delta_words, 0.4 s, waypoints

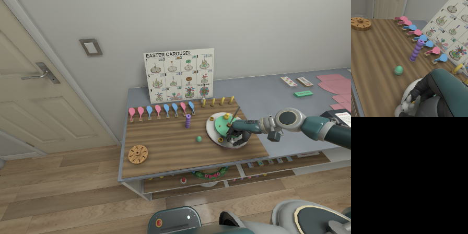R 248 519 273, -20 96 -21, -72 0 70, 6, tips 16 31 124, 16 59 125, 7 45 63, -10 41 57, -22 41 51. Base. Camera 619, 0 78 62, 100 0 0

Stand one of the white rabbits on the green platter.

R right 83 up 17 away 58 tipaway 0 close 6t501510497i502490497m500500500r500501499l500501500 B500500500
